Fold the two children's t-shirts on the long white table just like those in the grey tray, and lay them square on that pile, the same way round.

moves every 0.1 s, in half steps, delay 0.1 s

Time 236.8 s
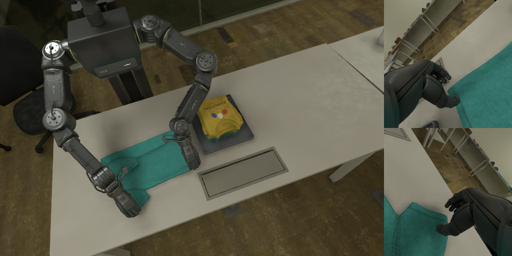C557 R417737308500600500567500426041t513513605i518566605m503566605r490566602l477568592e351669376 L475738354500600500460500592041t513488605i518434606m503434605r490434602l476432592e501664438

R502516500 L500514498
R500506502 L500506500
hold
hold
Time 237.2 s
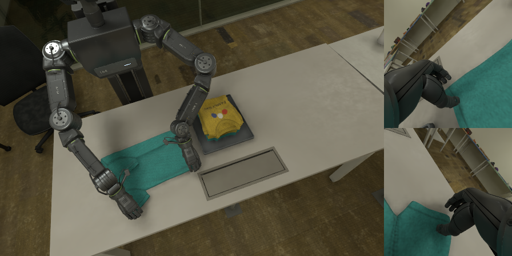C557 R417740307500600500568500426041t513513605i518566605m503566605r490566602l477568592e355671377 L476740354500600500460500592041t513488605i518434606m503434605r490434602l476432592e500665436

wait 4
R497496506
hold
hold
R498496504
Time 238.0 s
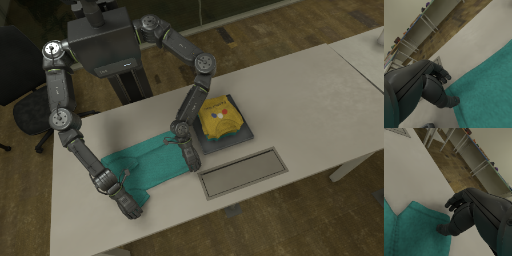C557 R417740307500600500567500426041t513513605i518566605m503566605r490566602l477568592e355671377 L476740354500600500460500592041t513488605i518434606m503434605r490434602l476432592e500665436

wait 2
R498502504 L498502502
R498510504 L498510502
R498518504 L498516500
R498520504 L500520500
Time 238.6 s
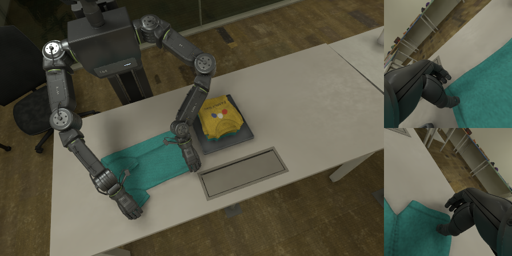C557 R417741307500600500568500426041t513513605i518566605m503566605r490566602l477568592e356671378 L475741354500600500460500592041t513488605i518434606m503434605r490434602l476432592e499665436

R499518506 L500518500
R497514506 L500516502
R497512506 L498512502
R498508504 L498510502
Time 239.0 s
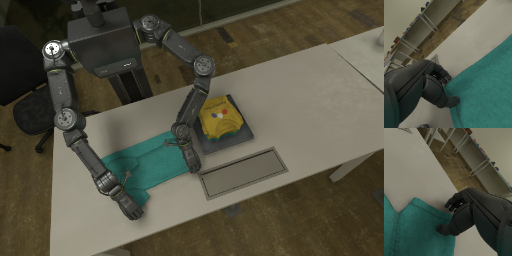C557 R417744307500600500568500426041t513513605i518566605m503566605r490566602l477568592e359673379 L476744353500600500460500592041t513488605i518434606m503434605r490434602l476432592e498667436

R498508504 L498508502
R498506504
L500504500
R498504504
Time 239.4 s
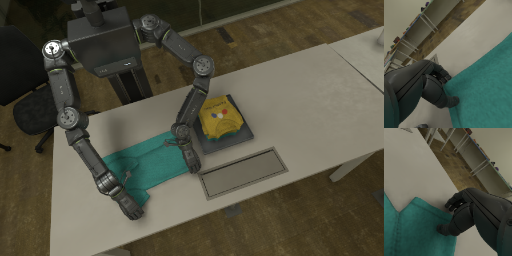C557 R417745307500600500568500426040t512513604i518566605m503566605r490566602l477568592e361674380 L475745354500600501460499592041t512487604i518434606m503434605r490434602l476432592e498668435

hold
Lt501500500
R498502504
hold
